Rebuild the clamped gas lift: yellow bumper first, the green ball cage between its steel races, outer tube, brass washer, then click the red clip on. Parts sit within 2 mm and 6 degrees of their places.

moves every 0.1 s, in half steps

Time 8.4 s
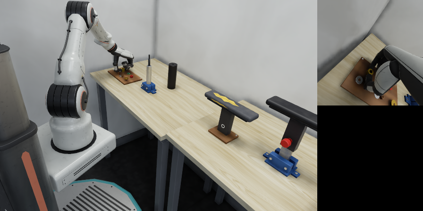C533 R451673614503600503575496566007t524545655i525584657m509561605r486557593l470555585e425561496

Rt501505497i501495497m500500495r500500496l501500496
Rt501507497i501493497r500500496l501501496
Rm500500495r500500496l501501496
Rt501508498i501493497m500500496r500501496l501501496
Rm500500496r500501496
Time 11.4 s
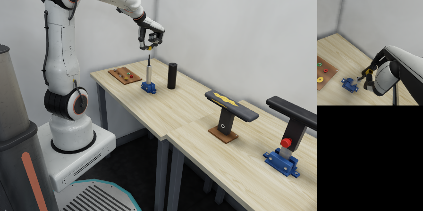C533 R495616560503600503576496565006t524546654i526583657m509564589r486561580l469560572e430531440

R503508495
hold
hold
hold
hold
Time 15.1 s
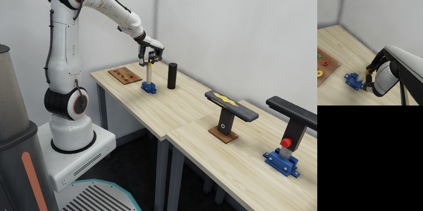C533 R495638559503600503576496565012t525543654i525589657m509562596r486559584l469558576e432532446

Rm500500508r500500506l500500505
Rm500500503r500501505l500501504
Rm500500503r500500503l501500502
Rm500500502
R501496497l501499501
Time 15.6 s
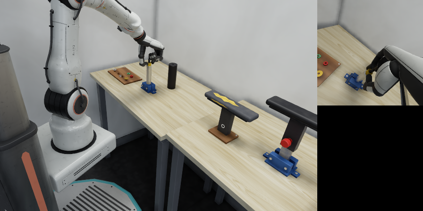C533 R495638559503600503576496565011t525543654i525590657m509562603r486558592l469557582e432532446

R499484498m500500502r500499501l500499501
R499468498r500499501l500499501
R499448498r500499501l501499501
R501434497l501500501
R498430501
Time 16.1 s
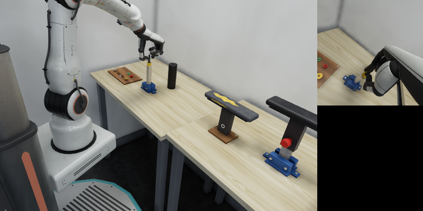C533 R495628559504600503576495565011t525543654i525590657m509562605r486557593l470555584e431532443

R495432504500498500500l500500501
R485450513
R474472523500498500500
R453498541500496500500
R437514557500494500500
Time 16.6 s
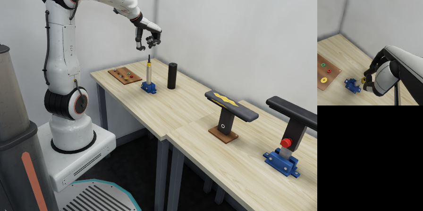C533 R489617565504600503574495567011t525543654i525590657m509562605r486557593l470555585e430532443

R429530566500494500500
R427540566501494502500
R425546565501494502500
R427550565501494502500
R430552563503494501500
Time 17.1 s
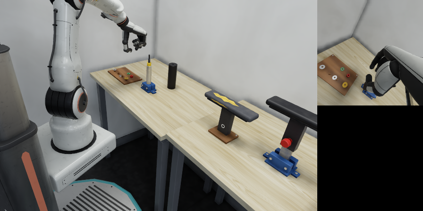C533 R469628583503600502571496571011t525543654i525590657m509562605r486557593l470555585e430535458

R432556561503494501500
R434558560502494499500
R432562561502494499500
R433564558503494501500
R437566557503494501500
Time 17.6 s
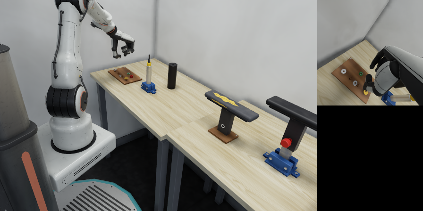C533 R451645600503600502567496574011t525543654i525590657m509562605r486557593l470555585e426543475

R442568553503494501500
R446570547
R461560534504498501500
R474548523
R489528510
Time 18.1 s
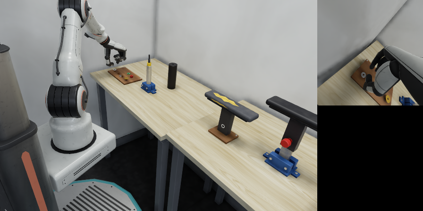C533 R438662612503600503565496576011t525543654i525590657m509562605r486557593l470555585e422554489

R498512501
R501502497
hold
hold
hold
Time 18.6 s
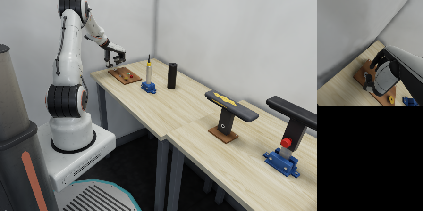C533 R438665613503600504565495576011t525543654i525590657m509562605r486557593l470555585e422554490

R502510499
R502522499
R501526497
R501518497
R501512497
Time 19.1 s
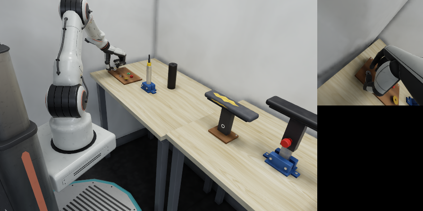C533 R438670613503600503565496576011t525543654i525590657m509562605r486557593l470555585e422556492

R501508497
hold
R499500498
hold
hold
Rt500503501i500497500
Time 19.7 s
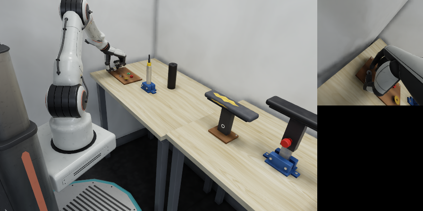C533 R438671613503600504565495576011t525543654i525590657m509562605r486557593l470555585e422557492

Rt500505501i501495500
Ri501495500
Rt500499500i501495500
R501498497i500495500
Ri500495500
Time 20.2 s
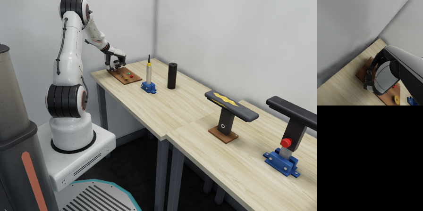C533 R438671613503600504565495576006t525545655i526582657m509562605r486557593l470555585e422557492

Rt500501499i500499499
Rt500504498i500498498m500500499r500500499l500500499
Rt500505498i500497498m500500496r500501496l501501497
Rt500505499m500500495r500500496l501501496
Rm500500495r500500496l501501496
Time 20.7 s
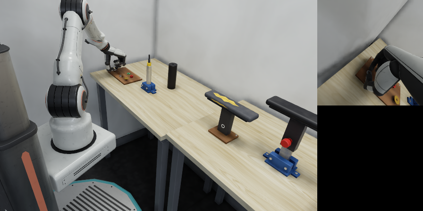C533 R438671613503600504565495576005t525546654i526582657m509562601r486557590l470556582e422557492

Ri501496498m500500496r500501496l500500497
Rm500500497l500500497
R501496497
R501490497
R501482497l500500501
